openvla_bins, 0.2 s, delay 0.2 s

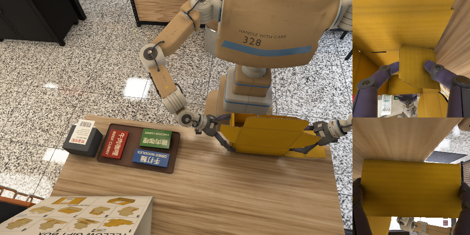R 239 65 921, 89 30 35, 9 -86 50, 126, tips 0 -78 143, 0 80 143. L 457 96 872, -61 35 71, -10 86 -51, 35, tips 0 29 147, 0 -23 147. Base. Camera 882, -8 -50 -86

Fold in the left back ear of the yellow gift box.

128 128 128 130 128 128 255 128 128 128 128 128 128 109 126 132 128 128 128 41 128 129 129 128 124 128 128 128 128
